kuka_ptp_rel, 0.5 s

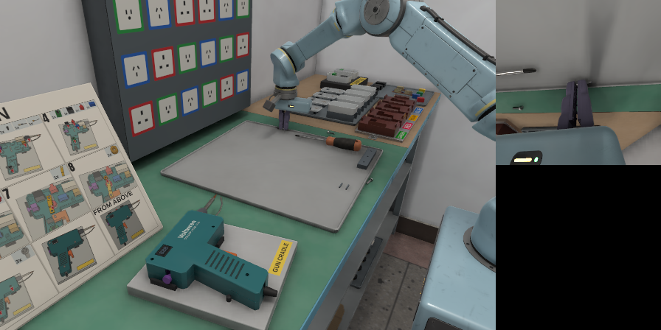R joints 25 55 6 68 -24 66 42, 660 -242 23, 0 0 -100, 98 20 0, 3. Torso joints 411. Base. Camera 200 674 414, 48 -75 -46, -84 -55 1

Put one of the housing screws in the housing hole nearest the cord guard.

PTP_REL {A1 -0.68, A2 -0.54, A3 -0.07, A4 0.84, A5 0.20, A6 -0.34, A7 0.78}
GRIP(0.1)
